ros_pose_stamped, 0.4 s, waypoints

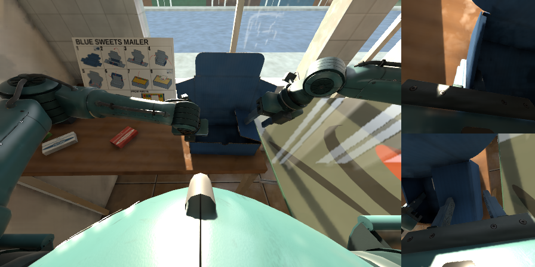R 440 -192 98, 31 29 -91, 5 -96 -29, 60. L 454 31 25, 51 -2 -86, -4 -100 0, 9. Base. Head 0 49. Camera 107 0 418, 66 0 -75, 0 -100 0
right_pose: {position: {x: 0.4395, y: -0.1925, z: 0.0983}, orientation: {x: -0.976, y: -0.004, z: -0.159, w: 0.148}}
right_gripper: {position: 0.0597}
left_pose: {position: {x: 0.4539, y: 0.0307, z: 0.0245}, orientation: {x: 0.964, y: -0.018, z: 0.264, w: 0.004}}
left_gripper: {position: 0.0088}
base: {forward: 0.0000, left: 0.0000, turn_left: 0.000}
head: {pan: -0.001, tilt: 0.851}

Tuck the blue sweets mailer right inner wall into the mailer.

right_pose: {position: {x: 0.4386, y: -0.1899, z: 0.0837}, orientation: {x: -0.972, y: -0.009, z: -0.198, w: 0.124}}
right_gripper: {position: 0.0598}
left_pose: {position: {x: 0.4554, y: 0.0304, z: 0.0221}, orientation: {x: 0.962, y: -0.015, z: 0.272, w: 0.004}}
left_gripper: {position: 0.0000}
